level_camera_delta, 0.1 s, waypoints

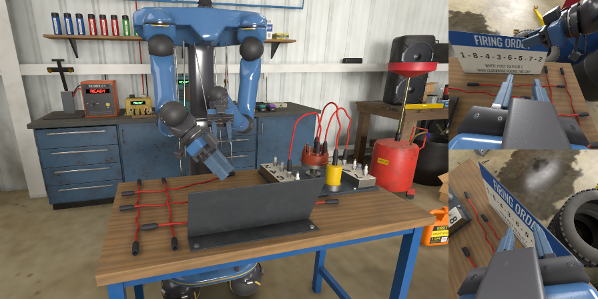R 2 295 737, 67 71 -21, -30 0 -95, 40. L -8 246 933, 7 57 -82, -100 0 -9, 40. Base. Camera 515, 0 30 96, 100 0 0

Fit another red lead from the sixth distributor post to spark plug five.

R492504502500499505500 L505505500504504496500 B500500500
